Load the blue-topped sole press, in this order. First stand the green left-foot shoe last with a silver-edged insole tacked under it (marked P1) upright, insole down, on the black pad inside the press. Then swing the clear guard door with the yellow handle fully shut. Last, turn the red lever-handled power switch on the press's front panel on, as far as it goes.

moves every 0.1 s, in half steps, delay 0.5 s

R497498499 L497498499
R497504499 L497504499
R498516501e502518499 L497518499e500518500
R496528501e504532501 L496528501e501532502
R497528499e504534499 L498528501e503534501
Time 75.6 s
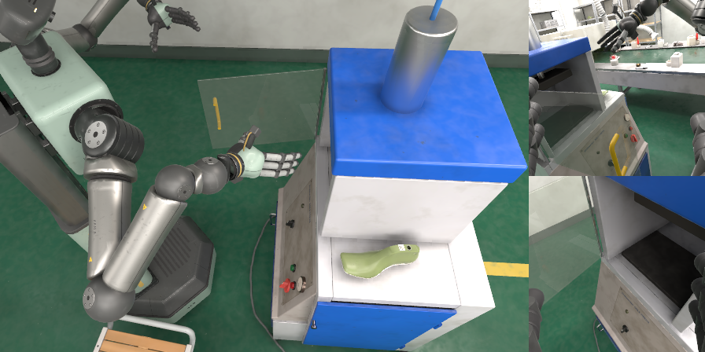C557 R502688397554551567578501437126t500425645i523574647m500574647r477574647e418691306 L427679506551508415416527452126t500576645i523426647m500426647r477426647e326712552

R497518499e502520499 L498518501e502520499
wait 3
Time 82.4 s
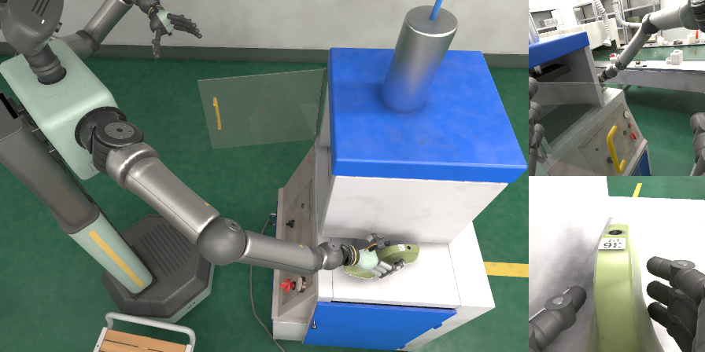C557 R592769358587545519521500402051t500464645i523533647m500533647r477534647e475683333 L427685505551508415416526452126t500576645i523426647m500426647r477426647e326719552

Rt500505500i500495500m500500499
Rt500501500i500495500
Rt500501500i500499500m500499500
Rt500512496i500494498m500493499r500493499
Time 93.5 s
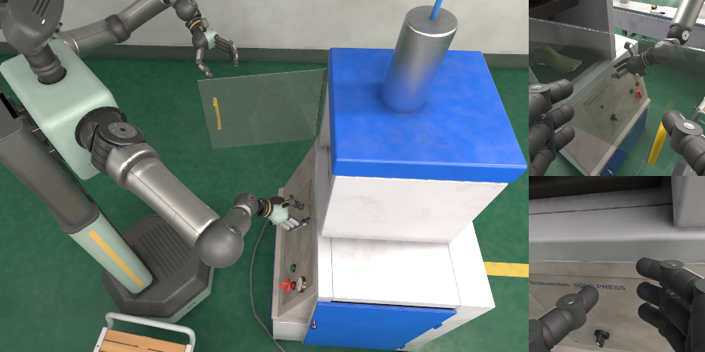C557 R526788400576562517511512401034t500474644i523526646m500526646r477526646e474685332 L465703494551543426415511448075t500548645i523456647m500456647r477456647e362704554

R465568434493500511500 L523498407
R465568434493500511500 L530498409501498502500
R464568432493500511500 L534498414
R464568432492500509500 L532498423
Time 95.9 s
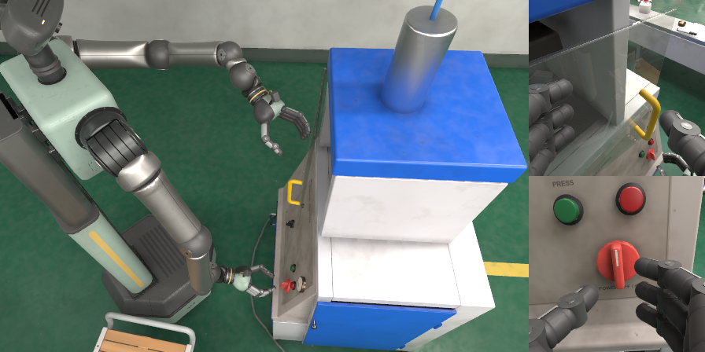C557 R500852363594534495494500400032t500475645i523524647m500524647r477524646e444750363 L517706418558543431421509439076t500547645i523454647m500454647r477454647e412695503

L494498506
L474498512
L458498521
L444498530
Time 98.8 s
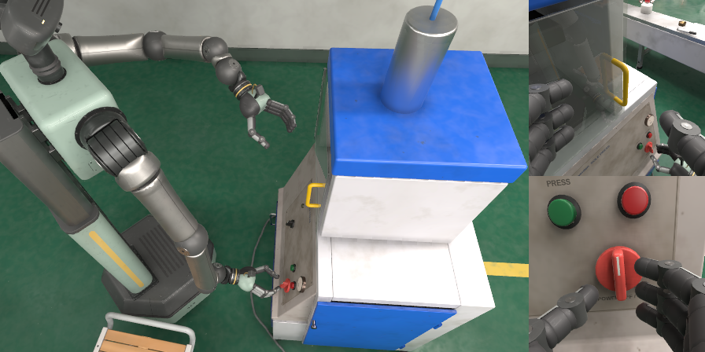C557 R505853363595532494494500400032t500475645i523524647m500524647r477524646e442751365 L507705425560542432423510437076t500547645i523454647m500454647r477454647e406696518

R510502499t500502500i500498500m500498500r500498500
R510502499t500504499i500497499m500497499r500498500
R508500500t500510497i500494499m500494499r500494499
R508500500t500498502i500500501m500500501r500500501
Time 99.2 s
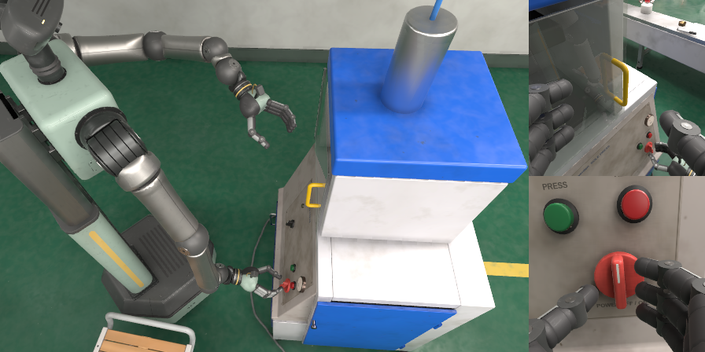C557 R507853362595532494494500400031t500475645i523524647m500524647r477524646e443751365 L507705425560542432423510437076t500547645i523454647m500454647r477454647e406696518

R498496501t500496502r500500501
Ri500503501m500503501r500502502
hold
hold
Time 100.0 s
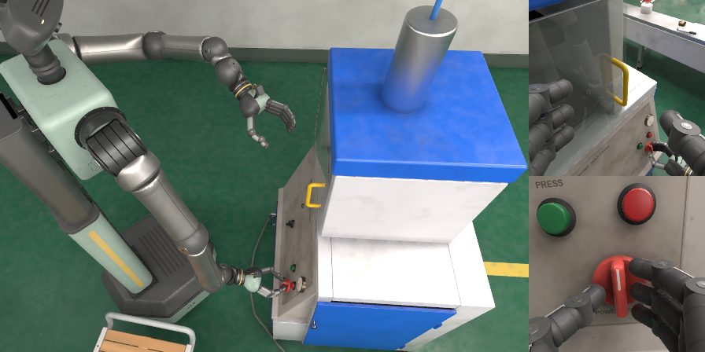C557 R510854362594532494494500400021t500480645i523519647m500519647r477520646e442751366 L507705425560542432423510437076t500547645i523454647m500454647r477454647e406696518

Rt500505500i500495500m500495500r500495500
hold
Rt500505500i500495500m500495500r500495500
Rt500505500i500495500m500495500r500495500
Rt500505500i500495500m500499500r500495500
Rt500505500i500500499r500499500
Rt500505500i500501500r500501500
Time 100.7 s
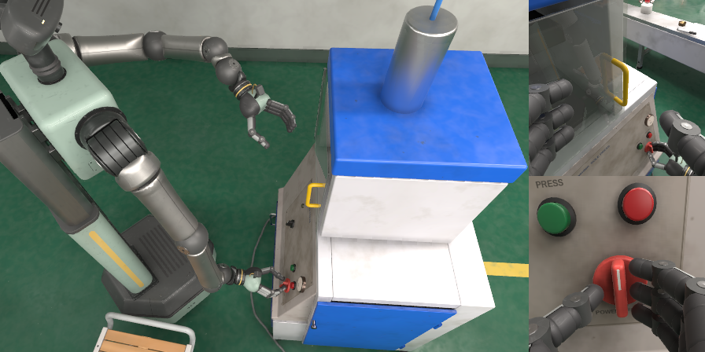C557 R510854362595532494494500400021t500480645i523518647m500518647r477519647e442751366 L507705425560542432423510437076t500547645i523454647m500454647r477454647e406696518

Rt500505500
Rt500505498i500496499m500496499r500496499
Rt500515492i500489496m500489496r500488496
Rt500524485i500483493m500483493r500482493
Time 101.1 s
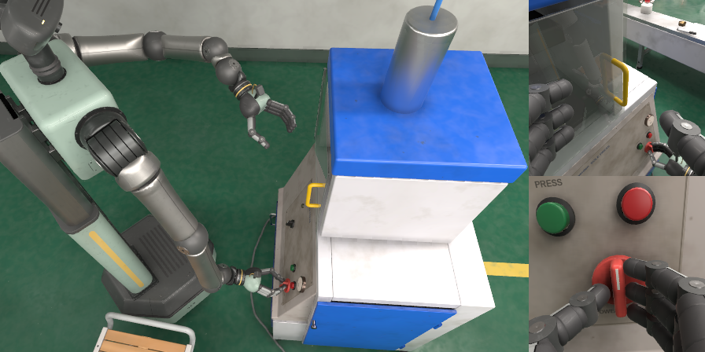C557 R510854362595532494494500400011t500485645i523514647m500514647r477515647e442751366 L507705425560542432423510437076t500547645i523454647m500454647r477454647e406696518

Rt500527482i500482492m500482492r500481492
Rt500527483
hold
hold
R498496501522508497500
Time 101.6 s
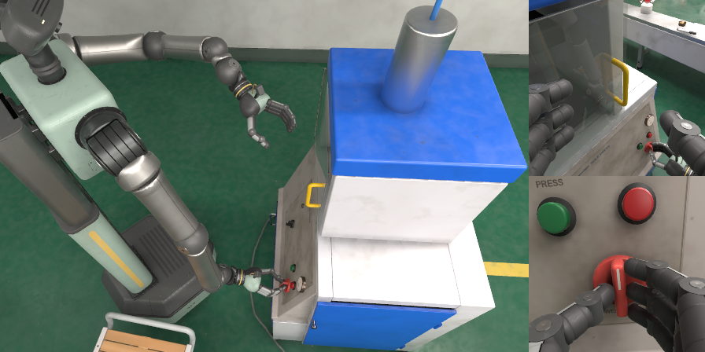C557 R510854362595532494494500400006t500490645i523514647m500514647r477514647e442751366 L507705425560542432423510437076t500547645i523454647m500454647r477454647e406696518

R498496501547516496500
R496496501565520494500
R496496501577526493500
R496498501582528493500
R496498501582526493500
R496498501570522495500
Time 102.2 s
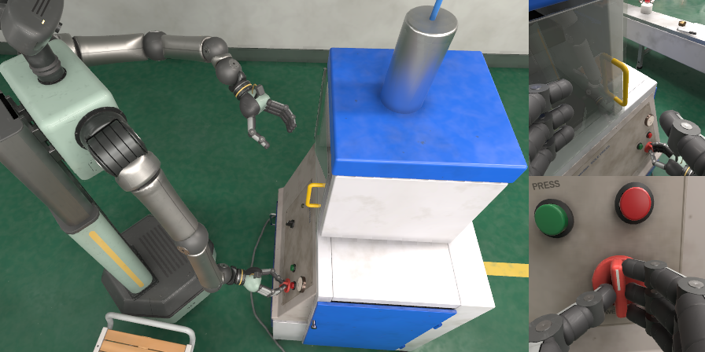C557 R510854362594532494491506401005t500491644i523513646m500513646r477514646e442751366 L507705425560542432423510437076t500547645i523454647m500454647r477454647e406696518

R496498501557518495500
R496500501541512496500
R496500501527508498500
R497498503
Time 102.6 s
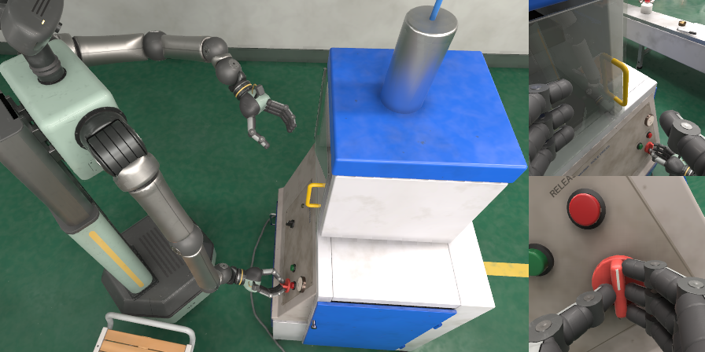C557 R510854362594532493475557422005t500491644i523513646m500513646r477513646e437753366 L507705425560542432423510437076t500547645i523454647m500454647r477454647e406696518

R497498503504502499500i500488495r500480492
hold
hold
R498498501500500500500
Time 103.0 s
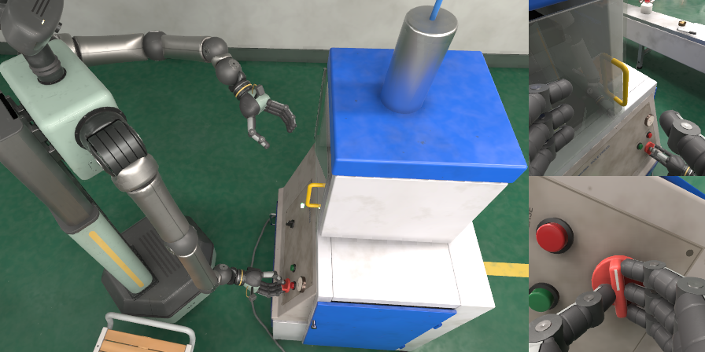C557 R510854362595532494469585457005t500490644i523511646m500513646r477514646e433755367 L507705425560542432423510437076t500547645i523454647m500454647r477454647e406696518

hold
hold
hold
Rt500524486i500490495m500486494r500482493
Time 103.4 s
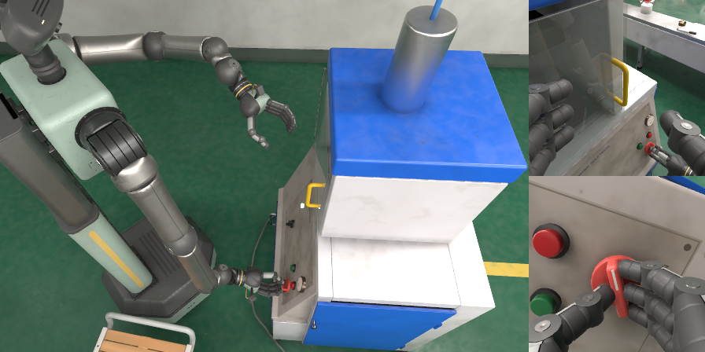C557 R510854362595532494468587462005t500490644i523510646m500513646r477515647e433755367 L507705425560542432423510437076t500547645i523454647m500454647r477454647e406696518

Rt500511495i500496498m500494498r500492498
Rt500499500i500501500m500501500r500500501
Rr500501500
Ri500501500m500501500
R500496500t500500499i500501500m500501500r500501500
Rt500499500i500503500m500502500r500502500
Rt500494500i500505500m500505500r500505500
Rt500492500i500505501r500506500
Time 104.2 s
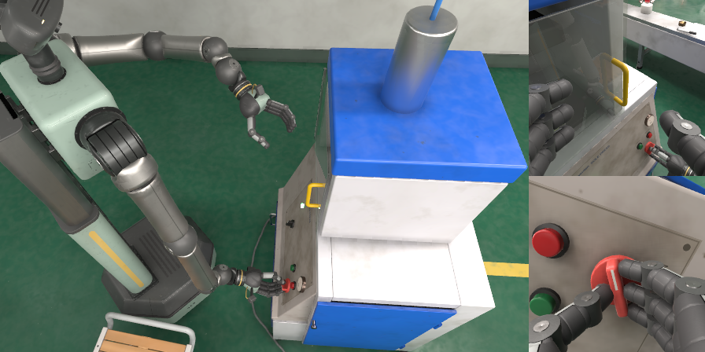C557 R510854362595532495468587462009t500487645i523511646m500514646r477516647e433755366 L507705425560542432423510437076t500547645i523454647m500454647r477454647e406696518

Rt500494500i500504501m500503500r500506500
R498496501t500498500m500499500r500504500
R484492503t500497500i500504500m500502500r500507500
R464488505t500498500i500503500m500501500r500503500
R441480506492498500500t500495500i500506500m500505500r500503500
R425472507484494501500t500492500i500508500m500508500r500504500
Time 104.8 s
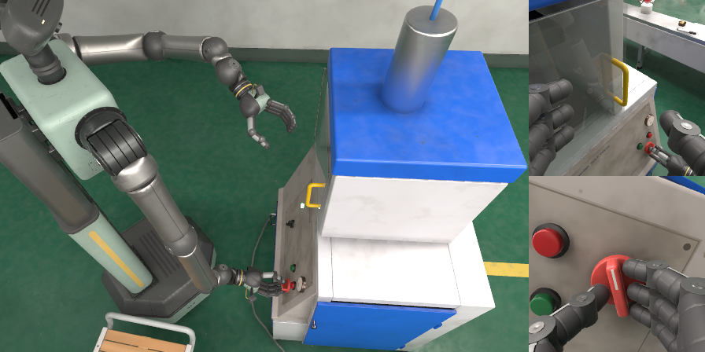C557 R510854362595532494468587462017t500483645i523515646m500518646r477519647e433755367 L507705425560542432423510437076t500547645i523454647m500454647r477454647e406696518

R416470505477492501500t500490500i500510500m500510500r500508500
R420472506475492500500r500506500
R442480503480494498500r500503500
R467488502489496499500r500499500
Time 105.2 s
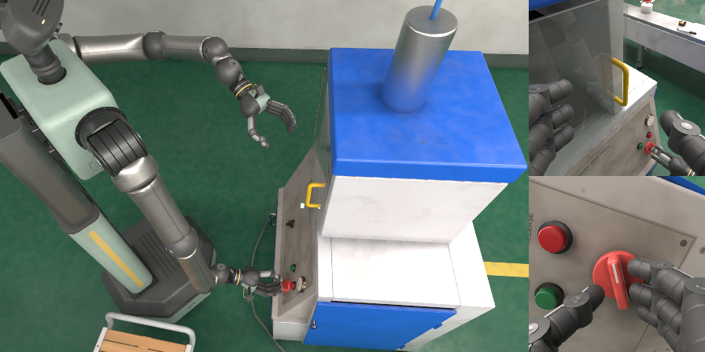C557 R506853363595532494468587462022t500480645i523519647m500519646r477525647e434754364 L507705425560542432423510437076t500547645i523454647m500454647r477454647e406696518

R476494505e505502511
R479498507496498501500t500499500e528502529
R489494504496498499500e538500534
R497492499e526498521
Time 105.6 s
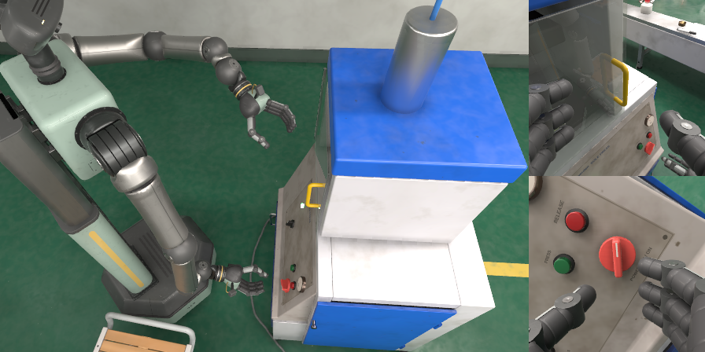C557 R490847364594533494469580448039t500471645i523528647m500528647r477531647e434752359 L507705425560542432423510437076t500547645i523454647m500454647r477454647e406696518

R499494498e509498508
Re503500501
hold
hold
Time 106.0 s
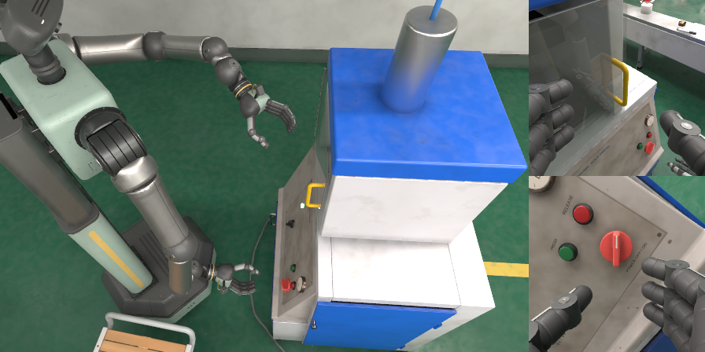C557 R484846365594533494470576443043t500469645i523530647m500530647r477531647e435752361 L507705425560542432423510437076t500547645i523454647m500454647r477454647e406696518

hold
hold
hold
hold
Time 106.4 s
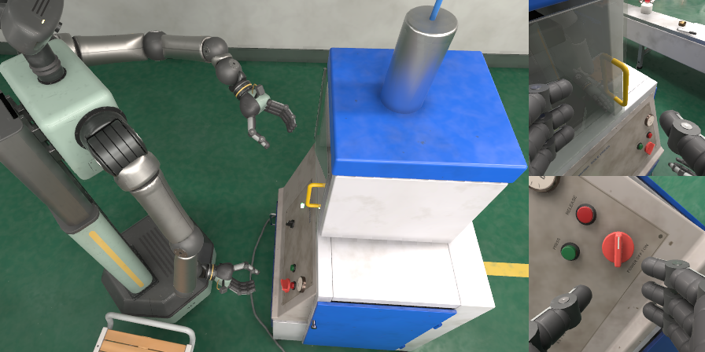C557 R483845364594532494470576442043t500469645i523530647m500530647r477530647e439752364 L507705425560542432423510437076t500547645i523454647m500454647r477454647e406696518

hold
hold
hold
hold
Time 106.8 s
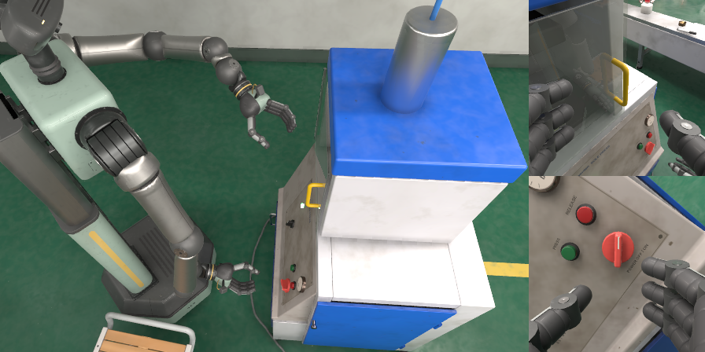C557 R484845364594532494470576442043t500469645i523530647m500530647r477530647e439752364 L507705425560542432423510437076t500547645i523454647m500454647r477454647e406696518

hold
hold
hold
hold
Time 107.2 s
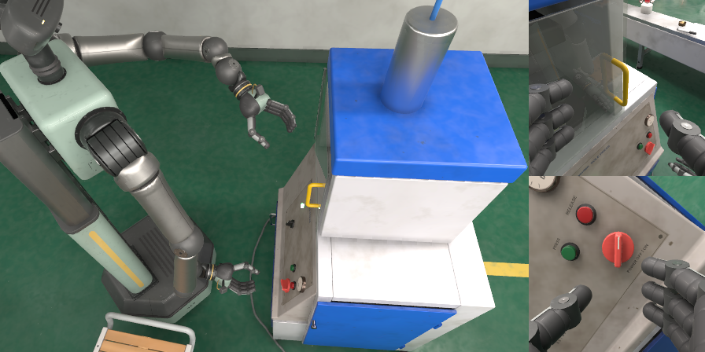C557 R484845364594532494470576442043t500469645i523530647m500530647r477530647e439752364 L507705425560542432423510437076t500547645i523454647m500454647r477454647e406696518

done
